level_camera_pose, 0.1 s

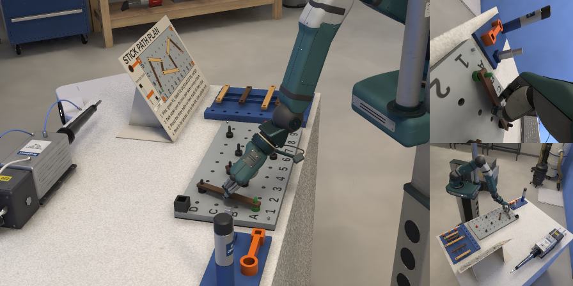R 7 829 1226, -45 85 27, -55 -3 -83, 4, tips 15 34 124, 16 62 125, 6 45 63. Base. Camera 1774, -2 49 87, 100 4 0
R502707557455585527445497417004t500500500i500500500m500500500 B500500500

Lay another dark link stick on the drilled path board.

R502708557455585528445497417000i500499499
